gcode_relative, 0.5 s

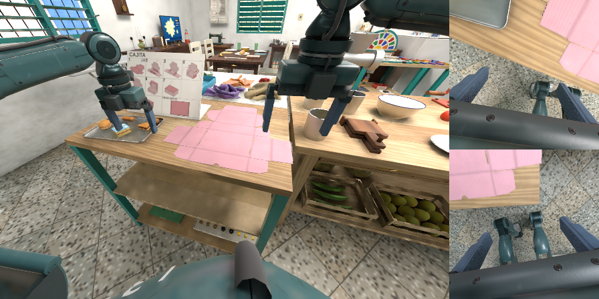R 404 -104 1023, 0 0 -100, 0 -100 0, 110. L 483 338 940, 0 0 -100, 0 -100 0, 110. Base. Camera 114 11 1190, 76 9 -64, 12 -99 0

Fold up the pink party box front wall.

M100 (base) 56.3 74.8 -4.7
